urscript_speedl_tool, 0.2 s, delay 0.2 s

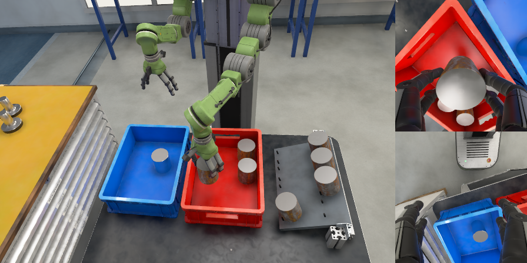R -246 791 1027, 0 100 0, 92 0 -40, 126, tips 18 -74 147, 18 74 147, -18 74 147, -18 -74 147. L -48 857 630, 2 100 -1, -66 2 75, 58, tips 19 37 146, 18 -37 146, -18 -38 146, -18 38 147. Base. Camera 1798, -7 73 68, 100 10 0

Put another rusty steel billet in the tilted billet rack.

speedl(in_tool([-0.002, 0.000, 0.001, 0.00, 0.00, 0.00]), a=5) # right
rq_move(0) # right
set_thumb([0.000, 0.000, 0.000]) # right
set_index([0.000, 0.000, 0.000]) # right
set_middle([0.000, 0.000, 0.000]) # right
set_ring([0.000, 0.000, 0.000]) # right
speedl(in_tool([-0.068, -0.092, -0.158, 0.15, -0.04, -0.40]), a=5) # left
rq_move(167) # left
set_thumb([0.000, 0.000, 0.000]) # left
set_index([0.000, 0.000, 0.000]) # left
set_middle([0.000, 0.000, 0.000]) # left
set_ring([0.000, 0.000, 0.000]) # left
set_base([0.000, 0.000, 0.00])
